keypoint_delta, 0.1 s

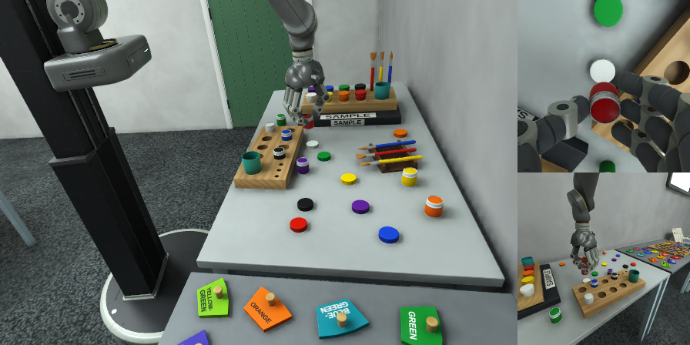R 98 422 977, 1 100 0, -95 1 -32, 29, tips 0 -26 175, 30 23 177, 0 26 178, -30 20 177. Base. Camera 530, -8 53 84, 99 14 0

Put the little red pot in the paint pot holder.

R458496477485501492511500506t500504499i500501500m500492498r500500500 B500500500
